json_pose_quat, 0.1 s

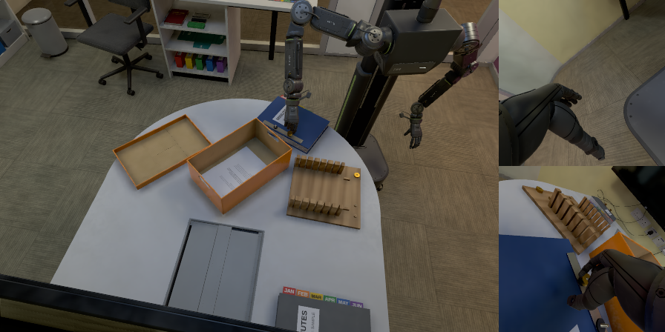R 227 -520 819, 0 0 -100, 100 -10 0, 24, tips 12 13 105, 14 62 105, 6 36 62, -8 34 55, -18 33 50. L 106 245 502, 0 0 -100, -100 0 0, 81, tips 13 10 103, 18 -89 104, 3 -90 105, -11 -90 102, -24 -88 86. Base. Camera 1180 -836 1914, -57 7 -82, 10 100 1
{"right": {"position": [0.227, -0.520, 0.819], "rotation": [0.001, 0.741, 0.672, 0.000], "gripper": 0.024, "thumb": [0.012, 0.013, 0.105], "index": [0.014, 0.062, 0.105], "middle": [0.006, 0.036, 0.062], "ring": [-0.008, 0.034, 0.055], "little": [-0.018, 0.033, 0.050]}, "left": {"position": [0.106, 0.245, 0.502], "rotation": [0.000, 0.706, -0.709, 0.001], "gripper": 0.081, "thumb": [0.013, 0.010, 0.103], "index": [0.018, -0.089, 0.104], "middle": [0.003, -0.090, 0.105], "ring": [-0.011, -0.090, 0.102], "little": [-0.024, -0.088, 0.086]}, "base": [0.000, 0.000, 0.000]}

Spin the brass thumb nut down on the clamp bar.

{"right": {"position": [0.233, -0.533, 0.819], "rotation": [0.002, 0.742, 0.670, 0.000], "gripper": 0.029, "index": [0.012, 0.072, 0.106], "ring": [-0.008, 0.034, 0.056]}, "left": {"rotation": [0.000, 0.706, -0.708, 0.000]}}
